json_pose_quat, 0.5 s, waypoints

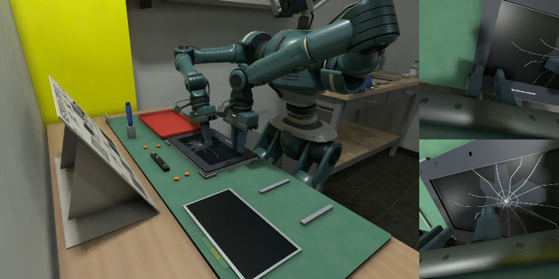R 427 2 38, 0 43 -90, 1 -90 -43, 0. L 391 116 63, 1 0 -100, 1 -100 0, 22. Base. Camera 834 639 392, -49 -77 -41, -84 53 2
{"right": {"position": [0.427, 0.002, 0.038], "rotation": [0.218, -0.976, -0.006, -0.002], "gripper": 0.000}, "left": {"position": [0.391, 0.116, 0.063], "rotation": [0.000, -1.000, -0.005, -0.003], "gripper": 0.022}, "base": [0.000, 0.000, 0.000]}

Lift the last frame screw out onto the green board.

{"right": {"position": [0.427, 0.002, 0.033], "rotation": [0.215, -0.977, -0.006, -0.001]}, "left": {"position": [0.338, 0.133, 0.059], "rotation": [0.001, -1.000, -0.004, 0.002]}}
